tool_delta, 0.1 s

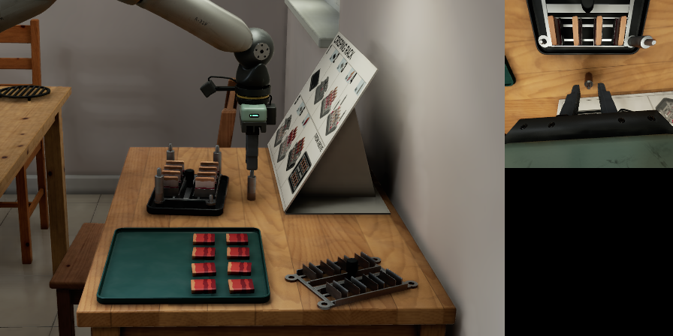R 8 482 1499, 0 100 0, -5 0 100, 30. Base. Camera 564, 1 31 95, 100 -2 0

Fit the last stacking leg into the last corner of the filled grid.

R500500510 B500500500
